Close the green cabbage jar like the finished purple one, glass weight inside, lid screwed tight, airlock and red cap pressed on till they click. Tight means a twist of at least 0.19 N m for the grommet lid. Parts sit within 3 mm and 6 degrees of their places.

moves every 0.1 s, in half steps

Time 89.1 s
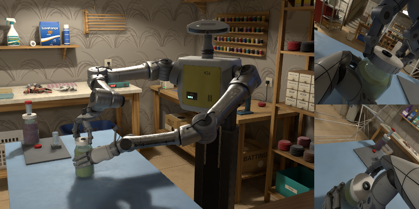C513 R418624604500600500424500565066t512512634i525594635m506593635r489546560e426563674 L418646604432550554562500578079t511498634i525403636m506401636r489402632e552603585

Rt500503500i500498500m500498500 L504498503500500500500t500469498
Rt500499500i500501500m500501500 Lt500469498m500508500
Lt500470498r500505500
Rt500499500i500501500m500501500 Lt500469498
Ri500501500 Lt500469498m500508499
Rt499497500i500504500m500504500 Lt500469498
Rt499492500i500507500m500508500r500498504 Lt500469498
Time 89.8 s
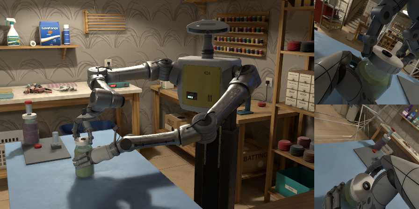C513 R418624604500600500424500565071t512509634i525596635m506596635r489546560e426564674 L418647604432550554563500578079t511498634i525403636m507401636r489402631e552603585

Rt499491500i500507500m500509500r500499506 Lt500469498
Rt499494500i500504500m500504500r500499506 Lt500469498
Ri500500501m501500500r500499506 Lt500469498
Ri500498500m501498500r500499505 Lt500469498
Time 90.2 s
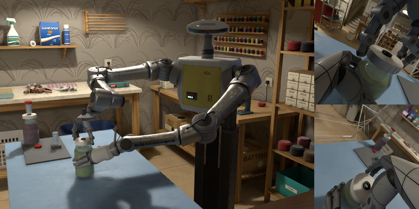C513 R418624604500600500424500565088t510500634i525604635m506604635r489544568e426564674 L418647604432550554563500578079t511498634i525403636m507401635r489403631e552603585

R502496500500492500500m500498500e501488496 Lt500469498
R502496500500470500500t500501500e495456509 Lt500469498e494492499
R504496503500444500500e488440527 Lt500469498e494494499
R503498505500418500500 Lt500469498
